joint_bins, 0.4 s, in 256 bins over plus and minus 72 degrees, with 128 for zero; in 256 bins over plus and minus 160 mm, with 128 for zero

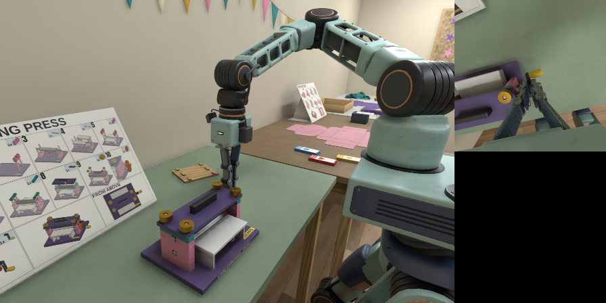R joints 43 66 79 128 103 -68 -100, 384 113 893, 0 0 -100, 1 -100 0, 7. Torso joints 385. Base. Camera 43 638 1203, 53 -79 -33, -83 -56 3

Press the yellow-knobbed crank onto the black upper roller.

123 128 127 126 128 128 131 0 128 128 128 128
